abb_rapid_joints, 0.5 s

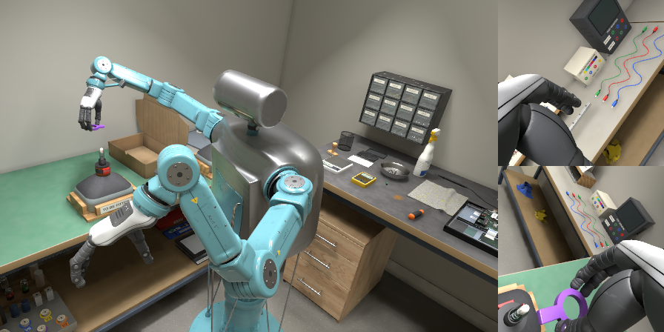R joints 114 78 -84 72 116 -89 -49, 468 -497 340, 0 0 -100, 66 75 0, 40, tips 15 17 125, 24 71 125, 7 73 125. L joints 87 41 -22 90 51 -115 19, 551 352 420, 0 0 -100, -100 0 0, 96, tips 15 12 123, 21 -106 124, 4 -106 125. Torso joints 292. Base. Camera 632 863 909, -48 -74 -47, -87 48 12
T_ROB_R: MoveAbsJ [114.5,77.8,-83.6,72.0,115.9,-89.1,-48.9], vmax, fine, tool0;
T_ROB_R: g_MoveTo 39.9;
T_ROB_R: Set_thumb [15.2,17.2,124.8];
T_ROB_R: Set_index [23.7,71.4,125.5];
T_ROB_R: Set_middle [6.6,72.7,125.2];
T_ROB_L: MoveAbsJ [86.7,40.5,-22.5,89.7,51.0,-115.3,18.5], vmax, fine, tool0;
T_ROB_L: g_MoveTo 96.0;
T_ROB_L: Set_thumb [15.2,12.0,123.1];
T_ROB_L: Set_index [21.2,-105.7,124.2];
T_ROB_L: Set_middle [4.1,-106.2,125.3];
Set_torso [291.9];
Set_base [0.0,0.0,0.0];

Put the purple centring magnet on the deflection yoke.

T_ROB_R: MoveAbsJ [105.1,77.2,-84.9,69.5,121.1,-86.1,-64.1], vmax, fine, tool0;
T_ROB_R: g_MoveTo 24.9;
T_ROB_R: Set_thumb [15.4,22.8,124.4];
T_ROB_R: Set_index [23.3,68.4,124.9];
T_ROB_R: Set_middle [6.7,70.1,124.7];
